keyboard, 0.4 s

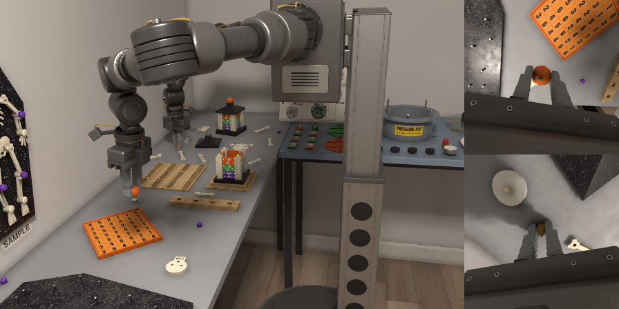R -254 641 1755, 0 100 0, 82 0 -57, 14. L -263 462 974, -9 100 4, 41 0 91, 29. Base. Camera 655, -2 37 93, 100 5 0

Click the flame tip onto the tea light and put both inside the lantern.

R> r19 x13 L> x29
